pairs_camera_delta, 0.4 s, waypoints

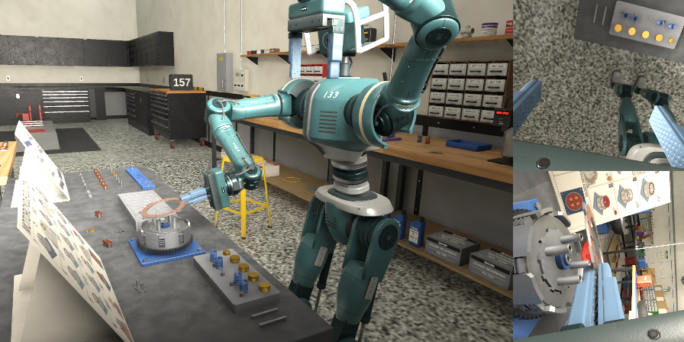R -198 81 1117, -87 30 -39, -18 -93 -32, 2. L 104 -183 745, -1 97 23, -46 -21 86, 110. Base. Camera 1355, 1 -97 -23

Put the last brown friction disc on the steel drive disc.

R: position x=+0 y=+3 z=+1 grip=-2 | L: position x=+0 y=+0 z=+1 | base forward=+0 left=+0 turn_left=+0.0
